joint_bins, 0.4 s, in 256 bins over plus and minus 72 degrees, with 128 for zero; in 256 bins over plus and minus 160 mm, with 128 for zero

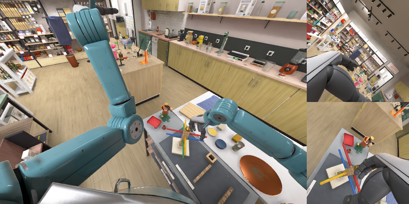R joints 43 41 -53 117 46 -92 34, 388 -180 369, -27 -17 -95, 88 37 -31, 52, tips 15 13 124, 24 80 125, 6 80 125. L joints 55 -24 8 114 -44 -67 84, 569 267 835, 99 -15 5, -15 -99 0, 96, tips 15 12 123, 21 -106 124, 4 -106 125. Torso joints 691. Base. Camera 92 10 853, 72 9 -69, 13 -99 0

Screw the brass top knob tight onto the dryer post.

done
